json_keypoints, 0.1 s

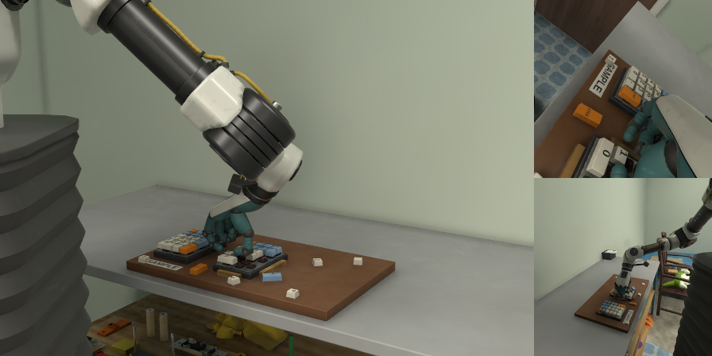R 317 -356 42, 0 1 -100, 53 85 1, 16, tips 17 24 106, 17 67 108, 7 43 73, -10 40 65, -22 39 59. Base. Camera -940 -506 485, 97 6 -22, 6 -100 -1
{"arm": {"points": [316.6, -357.0, 162.5, 307.3, -371.4, 42.4, 326.3, -340.8, 42.6], "thumb": [16.5, 24.2, 106.5], "index": [17.1, 67.3, 108.3], "middle": [6.6, 43.2, 72.7], "ring": [-9.9, 40.3, 64.9], "little": [-21.5, 38.8, 58.8]}, "base": [0.0, 0.0, 0.000]}

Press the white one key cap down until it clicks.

{"arm": {"points": [316.6, -356.8, 162.7, 308.0, -370.1, 42.6, 325.8, -341.5, 42.8], "thumb": [17.3, 26.7, 106.7], "index": [16.5, 68.4, 108.2], "middle": [6.6, 43.2, 74.0], "ring": [-9.9, 40.4, 65.5], "little": [-21.4, 38.8, 59.4]}, "base": [0.1, 0.1, 0.000]}
